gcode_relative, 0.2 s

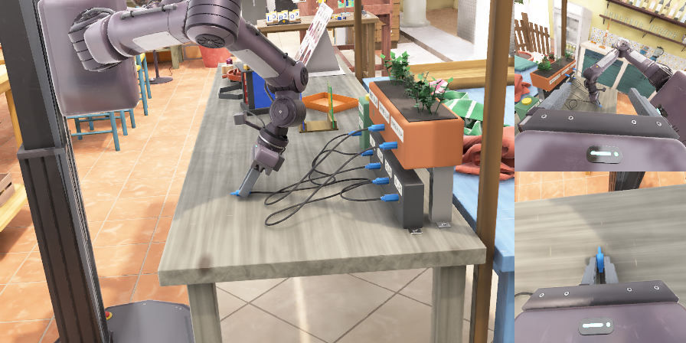R 344 -264 816, -52 10 -85, 20 98 0, 13. L 449 79 1235, -6 -98 -19, -98 2 18, 110. Base. Camera 147 -1510 1342, 17 92 -36, 97 -21 -8

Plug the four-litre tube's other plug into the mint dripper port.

T1 G91 G1 X0.1 Y0.2 Z9.4 A0.0 B-0.4 C1.5 S0.0
